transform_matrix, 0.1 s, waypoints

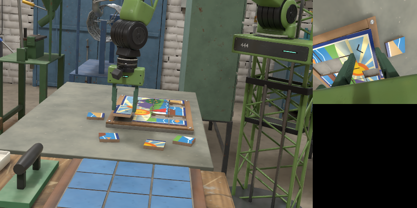R 875 -83 29, 0 0 -100, 61 -79 0, 54. Base. Camera 1869 879 391, -75 -62 -24, -65 75 8
matrix: 0.794 0.608 0.003 0.875 0.608 -0.794 -0.003 -0.083 0.001 0.004 -1.000 0.029; gripper: 0.054
base: 0.000 0.000 0.000

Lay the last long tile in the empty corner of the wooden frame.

matrix: 0.778 0.628 -0.001 0.873 0.628 -0.778 0.005 -0.083 0.002 -0.004 -1.000 0.028; gripper: 0.043
base: 0.000 0.000 -0.001
